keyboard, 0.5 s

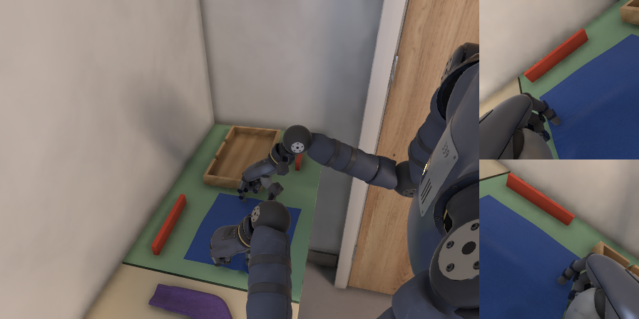R 5 662 702, -2 99 -10, -96 1 27, 39, tips 15 9 125, 15 84 125, 6 44 75, -10 40 66, -21 39 60. L -56 662 511, 4 99 9, 94 -1 -34, 39, tips 15 -10 124, 15 -84 125, 6 -44 74, -10 -40 66, -21 -39 59. Base. Camera 1444, -4 59 81, 100 6 0

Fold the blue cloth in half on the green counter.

R> f10 x2 thumb 0 2 -1 index 0 -4 0 L> f10 x2 thumb 0 -2 0 index -1 4 0
